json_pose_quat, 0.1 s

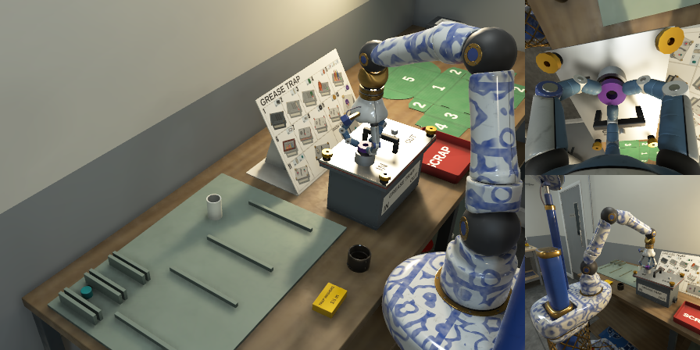R 446 -199 211, -1 2 -100, 77 -64 -2, 33, tips 0 -25 132, 21 11 132, -21 12 132. Base. Camera -135 978 1057, 50 -64 -59, -79 -61 -1
{"arm": {"position": [0.446, -0.199, 0.211], "rotation": [0.012, -0.904, -0.427, 0.003], "gripper": 0.033, "thumb": [0.000, -0.025, 0.132], "index": [0.021, 0.011, 0.132], "middle": [-0.021, 0.012, 0.132]}, "base": [0.000, 0.000, 0.000]}

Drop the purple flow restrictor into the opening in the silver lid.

{"arm": {"position": [0.445, -0.199, 0.205], "gripper": 0.018, "thumb": [0.000, -0.017, 0.127], "index": [0.011, 0.004, 0.126], "middle": [-0.012, 0.007, 0.127]}}
